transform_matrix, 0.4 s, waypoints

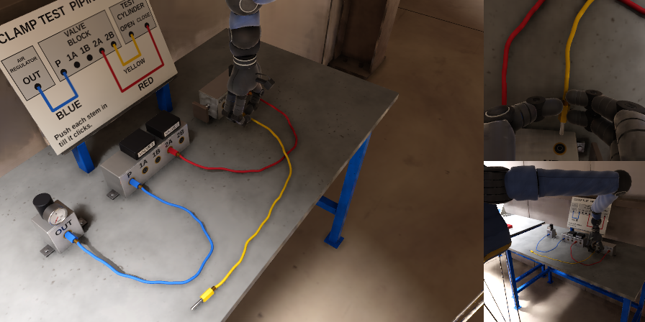R 805 -359 36, 0 0 -100, 4 100 0, 3, tips 0 -13 159, 15 11 160, -15 14 160. Base. Camera 311 398 807, 38 -57 -73, -83 -55 -1
matrix: -0.999 0.043 -0.004 0.805 0.043 0.999 -0.004 -0.359 0.004 -0.004 -1.000 0.036; gripper: 0.003; thumb: 0.000 -0.013 0.159; index: 0.015 0.011 0.160; middle: -0.015 0.014 0.160
base: 0.000 0.000 0.000

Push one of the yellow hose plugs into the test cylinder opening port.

matrix: -1.000 0.002 -0.005 0.820 0.002 1.000 -0.003 -0.363 0.005 -0.003 -1.000 0.042; gripper: 0.000; thumb: 0.000 0.004 0.147; index: 0.015 -0.003 0.152; middle: -0.015 -0.002 0.152
